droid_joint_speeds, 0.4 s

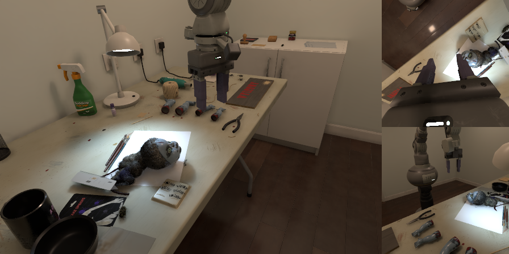R joints -1 37 -5 94 4 49 19, 554 -28 947, -1 0 -100, 42 91 0, 53. Torso joints 112. Camera 315 433 1178, 48 -72 -51, -85 -52 -6

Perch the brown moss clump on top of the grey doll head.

[-0.37, 0.33, -0.05, -0.42, 0.08, 0.07, 0.61, 0.56, 0.000]
